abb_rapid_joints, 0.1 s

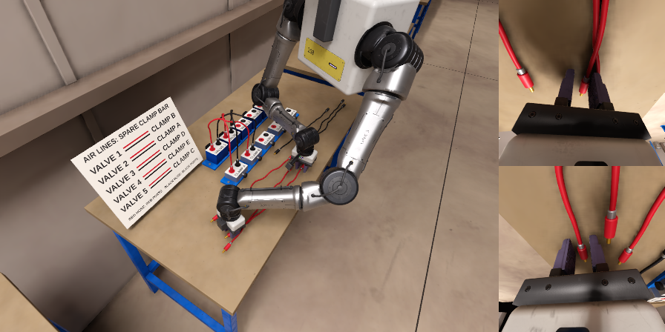R joints 17 9 -93 103 22 -95 -117, 125 52 14, -9 -5 -100, 52 -86 0, 27. L joints 34 23 -51 68 41 -79 45, 531 213 17, -1 0 -100, -23 97 1, 26. Torso joints 552. Base. Camera 716 713 885, -31 -63 -71, -90 44 1
T_ROB_R: MoveAbsJ [17.2,9.5,-92.5,102.8,21.9,-95.1,-117.4], vmax, fine, tool0;
T_ROB_R: g_MoveTo 26.5;
T_ROB_L: MoveAbsJ [34.1,23.4,-51.4,68.0,41.1,-79.1,44.9], vmax, fine, tool0;
T_ROB_L: g_MoveTo 26.4;
Set_torso [551.8];
Set_base [0.0,0.0,0.0];

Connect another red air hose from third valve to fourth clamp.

T_ROB_R: MoveAbsJ [17.2,9.4,-92.5,102.5,22.0,-94.9,-117.5], vmax, fine, tool0;
T_ROB_R: g_MoveTo 0.4;
T_ROB_L: MoveAbsJ [33.9,23.4,-51.4,67.9,41.0,-78.5,44.7], vmax, fine, tool0;
T_ROB_L: g_MoveTo 0.3;
Set_base [-0.1,-0.1,0.0];
